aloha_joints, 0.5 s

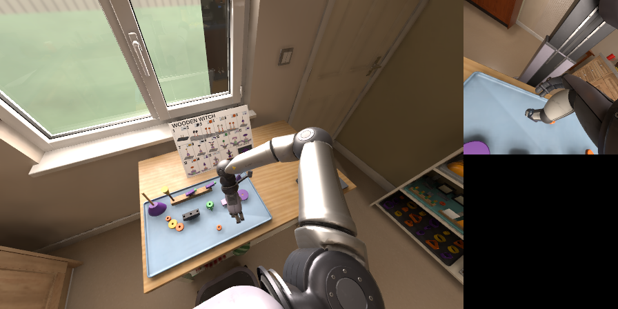R joints 100 41 46 103 124 75 67, 329 -160 90, -7 -20 -98, -94 34 0, 36, tips 12 15 105, 20 64 105, 5 64 105, -8 34 55. Torso joints 829. Base. Head -23 49. Camera 123 -33 719, 61 -26 -75, -40 -92 0
[1.747, 0.715, 0.799, 1.802, 2.171, 1.306, 1.166, 0.45, 0.012, 0.015, 0.105, 0.020, 0.064, 0.105, 0.005, 0.064, 0.105, -0.008, 0.034, 0.055, 0.829, 0.000, 0.000, 0.000, -0.408, 0.849]

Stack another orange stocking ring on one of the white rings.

[1.593, 0.486, 0.882, 1.674, 2.270, 1.129, 1.363, 0.45, 0.012, 0.014, 0.105, 0.019, 0.064, 0.105, 0.005, 0.064, 0.105, -0.008, 0.034, 0.055, 0.829, 0.000, 0.000, 0.000, -0.409, 0.849]
